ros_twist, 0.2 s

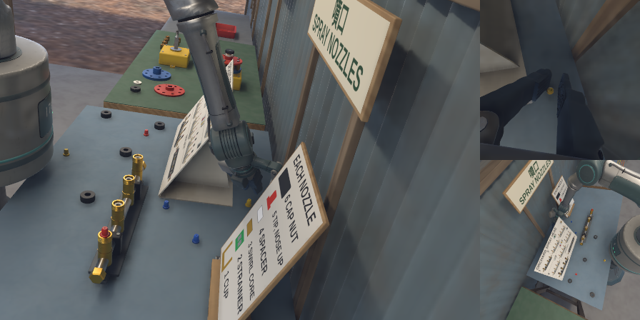R 675 -169 879, 48 44 -76, 73 -68 7, 17. Base. Camera 317 -1025 1460, 29 83 -48, 96 -24 16

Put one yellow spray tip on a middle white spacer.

twist: {linear: {x: 0.000, y: 0.000, z: -0.050}, angular: {x: 0.00, y: 0.00, z: 0.00}}
gripper: {position: 0.016}
cmd_vel: {linear: {x: 0.000, y: 0.000}, angular: {z: 0.00}}
